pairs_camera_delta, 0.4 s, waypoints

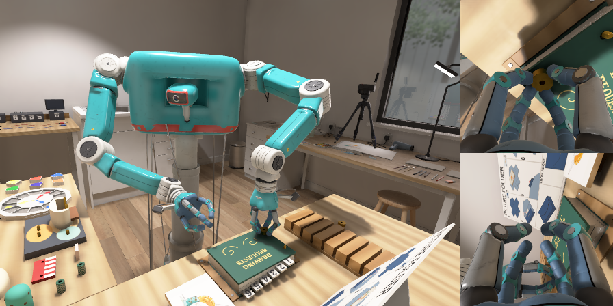R -64 181 669, 63 28 -72, 44 64 64, 20, tips 0 -17 123, 17 0 123, 0 17 123, -17 0 123. L 95 223 748, -4 96 28, 69 23 -69, 20, tips 0 26 123, 14 0 122, 0 -8 122, -14 0 122. Base. Camera 477, 5 -96 -29

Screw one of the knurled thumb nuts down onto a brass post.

R: position x=+0 y=+0 z=+1 rotation rx=+0.0 ry=-0.3 rz=-0.3 grip=-1 thumb thumb_x=+0 thumb_y=+0 thumb_z=+0 index index_x=+0 index_y=+0 index_z=+0 middle middle_x=+0 middle_y=+0 middle_z=-1 ring ring_x=+0 ring_y=+0 ring_z=+0 | L: position x=+8 y=+0 z=+2 rotation rx=-1.7 ry=+51.5 rz=+15.4 grip=-14 thumb thumb_x=+0 thumb_y=-5 thumb_z=-1 index index_x=-5 index_y=+2 index_z=-2 middle middle_x=+0 middle_y=+3 middle_z=-1 ring ring_x=+5 ring_y=+2 ring_z=-2 | base forward=+0 left=+0 turn_left=+0.0
